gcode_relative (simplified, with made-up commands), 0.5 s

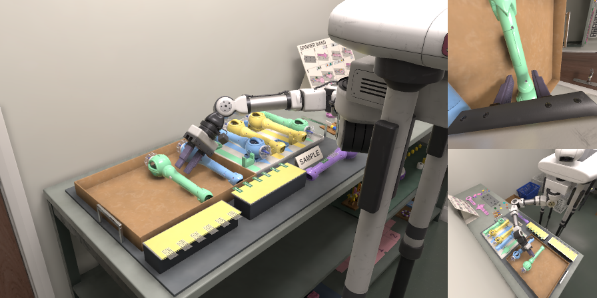R 702 167 70, 4 73 -68, -6 68 73, 38. Base. Camera -133 776 663, 65 -60 -46, -68 -73 0

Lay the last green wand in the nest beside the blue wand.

G91 G1 X-1.5 Y20.2 Z-22.3 A0.0 B-0.1 C0.5 S38.4
